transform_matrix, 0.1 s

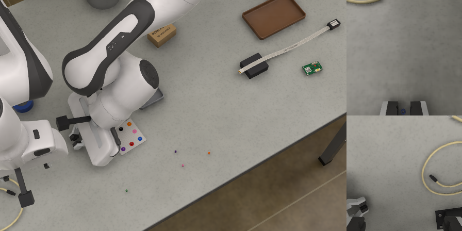R 413 -445 154, 4 2 -100, -29 -96 -3, 80. L 355 -304 16, -15 -71 -69, -98 21 0, 12. Camera 913 -440 1248, -35 27 -90, 59 81 2
right matrix: 0.956 -0.292 0.037 0.413 -0.293 -0.956 0.019 -0.445 0.030 -0.029 -0.999 0.154; gripper: 0.080
left matrix: -0.146 -0.978 -0.150 0.355 -0.675 0.209 -0.708 -0.304 0.724 -0.002 -0.690 0.016; gripper: 0.012

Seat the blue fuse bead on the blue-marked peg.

right matrix: 0.956 -0.292 0.037 0.413 -0.293 -0.956 0.019 -0.444 0.030 -0.029 -0.999 0.154
left gripper: 0.009
